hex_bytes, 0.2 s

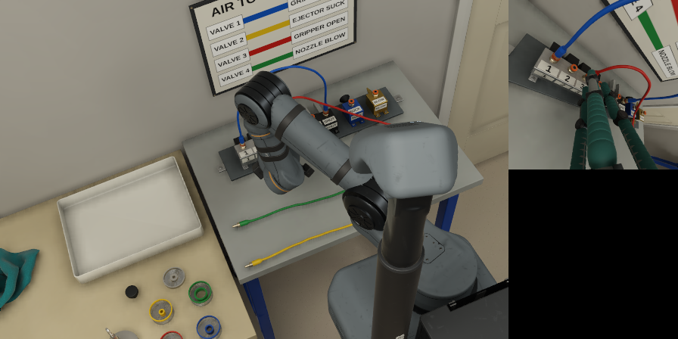R -118 1306 1034, -14 55 82, -10 -84 54, 28. Base. Camera 1403, -10 81 57, 99 13 0

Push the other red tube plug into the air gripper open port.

6E983169E8F382C891C78800800800
